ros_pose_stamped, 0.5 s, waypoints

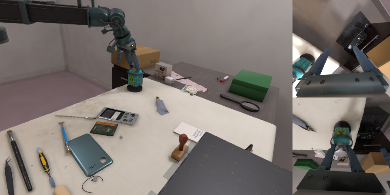R 874 -37 121, 36 26 -89, -60 80 -1, 39. L 792 170 95, 0 0 -100, 0 100 0, 80. Camera 815 -829 382, 14 87 -47, 99 -12 8
right_pose: {position: {x: 0.8738, y: -0.0374, z: 0.1206}, orientation: {x: -0.307, y: 0.923, z: 0.069, w: 0.220}}
right_gripper: {position: 0.0387}
left_pose: {position: {x: 0.7916, y: 0.1704, z: 0.0951}, orientation: {x: 0.000, y: 1.000, z: 0.000, w: 0.000}}
left_gripper: {position: 0.0800}

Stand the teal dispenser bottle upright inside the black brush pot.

right_pose: {position: {x: 0.8740, y: -0.0365, z: 0.1156}, orientation: {x: -0.316, y: 0.925, z: 0.037, w: 0.209}}
right_gripper: {position: 0.0004}
left_pose: {position: {x: 0.7932, y: 0.1703, z: 0.0937}, orientation: {x: 0.000, y: 1.000, z: 0.000, w: 0.000}}
